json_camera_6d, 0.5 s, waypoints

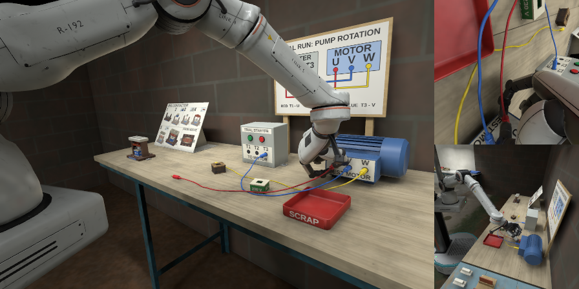R 385 72 787, 78 40 48, -61 29 74, 0, tips 25 52 153, 39 78 156, 9 64 89, -14 61 79, -31 59 72. Base. Camera 1111, -8 -97 -22
{"arm": {"position": [0.385, 0.072, 0.787], "rotation": [-0.163, 0.869, -0.468, -0.606, 0.286, 0.742], "gripper": 0.000, "thumb": [0.025, 0.052, 0.153], "index": [0.039, 0.078, 0.156], "middle": [0.009, 0.064, 0.089], "ring": [-0.014, 0.061, 0.079], "little": [-0.031, 0.059, 0.072]}, "base": [0.000, 0.000, 0.000]}

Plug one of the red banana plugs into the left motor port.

{"arm": {"position": [0.384, 0.075, 0.787], "rotation": [-0.160, 0.865, -0.475, -0.614, 0.290, 0.735], "gripper": 0.000, "thumb": [0.025, 0.050, 0.153], "index": [0.039, 0.079, 0.156], "middle": [0.009, 0.064, 0.089], "ring": [-0.015, 0.061, 0.079], "little": [-0.030, 0.059, 0.072]}, "base": [0.000, 0.000, 0.000]}
